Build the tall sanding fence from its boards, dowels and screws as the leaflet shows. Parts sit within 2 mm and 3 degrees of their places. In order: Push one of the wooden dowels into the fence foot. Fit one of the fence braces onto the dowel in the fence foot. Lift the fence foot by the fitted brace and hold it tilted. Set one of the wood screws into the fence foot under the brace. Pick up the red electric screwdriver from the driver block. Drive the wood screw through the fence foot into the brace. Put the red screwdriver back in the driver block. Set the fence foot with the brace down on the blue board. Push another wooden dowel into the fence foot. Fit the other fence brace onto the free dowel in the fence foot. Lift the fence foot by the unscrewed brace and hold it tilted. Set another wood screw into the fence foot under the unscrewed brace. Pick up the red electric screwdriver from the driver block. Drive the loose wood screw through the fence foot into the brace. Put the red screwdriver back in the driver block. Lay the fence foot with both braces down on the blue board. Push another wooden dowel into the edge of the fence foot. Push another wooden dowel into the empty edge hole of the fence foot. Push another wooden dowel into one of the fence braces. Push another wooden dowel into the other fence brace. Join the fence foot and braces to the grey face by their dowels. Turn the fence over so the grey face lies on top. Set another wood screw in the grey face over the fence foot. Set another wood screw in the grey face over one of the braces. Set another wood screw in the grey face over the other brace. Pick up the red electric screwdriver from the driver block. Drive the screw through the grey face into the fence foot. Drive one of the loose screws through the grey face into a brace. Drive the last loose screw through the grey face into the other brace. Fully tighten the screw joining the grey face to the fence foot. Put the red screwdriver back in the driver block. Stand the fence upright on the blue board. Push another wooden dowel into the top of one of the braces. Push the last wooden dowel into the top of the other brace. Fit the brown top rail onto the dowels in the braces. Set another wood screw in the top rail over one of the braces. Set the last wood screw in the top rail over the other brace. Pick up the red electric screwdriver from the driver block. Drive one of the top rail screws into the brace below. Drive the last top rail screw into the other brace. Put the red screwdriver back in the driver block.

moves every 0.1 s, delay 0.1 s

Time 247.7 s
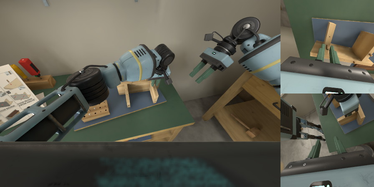C550 R560580337445580476489522597045e621562285 L520613361495599517402499478016e461558306 E500550

hold
L500495499
L500490498
L500488498
L501489498
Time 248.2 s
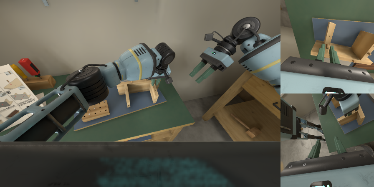C550 R560580337445580476489522597045e621562285 L520611361495598517402499478016e460557307 E500550

L500494498
L500498499
hold
L501500500500500500484
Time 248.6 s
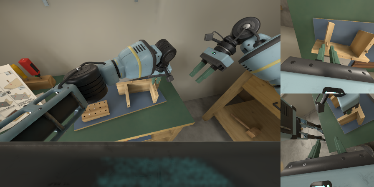C550 R560580337445580476489522597045e621562285 L520608360495598517403499478016e460556307 E500550

hold
hold
hold
L500501500
